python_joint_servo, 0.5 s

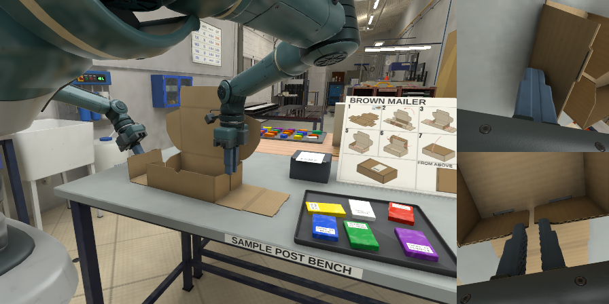R joints 85 23 -106 82 88 -70 -27, 501 -92 934, 1 2 -100, 100 -5 1, 15. L joints 69 47 -93 65 123 -62 0, 522 252 901, -2 -57 -82, -4 -82 57, 0. Torso joints 493. Base. Camera -108 -389 1157, 87 43 -25, 45 -89 0
right.servo_j([1.483, 0.398, -1.852, 1.427, 1.536, -1.228, -0.476])
right.gripper.move(0.015)
left.servo_j([1.212, 0.825, -1.630, 1.139, 2.143, -1.079, 0.002])
left.gripper.move(0.000)
torso.move(0.493)
base.move(0.000, 0.000, 0.000)

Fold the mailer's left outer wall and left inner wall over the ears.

right.servo_j([1.463, 0.393, -1.863, 1.413, 1.532, -1.218, -0.480])
right.gripper.move(0.017)
left.servo_j([1.247, 0.904, -1.661, 1.342, 2.081, -0.905, 0.135])
left.gripper.move(0.021)
